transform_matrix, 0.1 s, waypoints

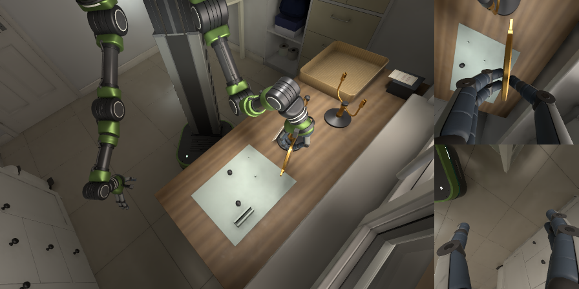R 647 -212 -10, 0 0 -100, 100 0 0, 126, tips 0 -75 146, 12 74 147, -12 74 147. L 520 544 275, 3 -2 -100, 38 93 -1, 5, tips 0 10 145, 12 -12 146, -12 -12 146. Base. Camera 948 405 946, -53 -17 -83, -11 98 -13
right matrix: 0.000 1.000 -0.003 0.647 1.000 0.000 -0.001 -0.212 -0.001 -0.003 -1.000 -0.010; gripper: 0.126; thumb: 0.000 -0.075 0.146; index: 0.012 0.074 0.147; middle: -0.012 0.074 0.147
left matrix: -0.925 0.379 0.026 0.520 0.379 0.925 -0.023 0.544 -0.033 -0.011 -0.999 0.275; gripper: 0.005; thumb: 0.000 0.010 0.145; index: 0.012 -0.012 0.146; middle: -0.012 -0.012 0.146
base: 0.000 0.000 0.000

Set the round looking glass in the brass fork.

right matrix: 0.000 1.000 -0.002 0.646 1.000 0.000 0.000 -0.212 0.000 -0.002 -1.000 -0.010
left matrix: -0.974 0.224 0.035 0.430 0.223 0.974 -0.030 0.620 -0.041 -0.022 -0.999 0.291; gripper: 0.000; thumb: 0.000 0.000 0.141; index: 0.012 -0.003 0.142; middle: -0.012 -0.003 0.142
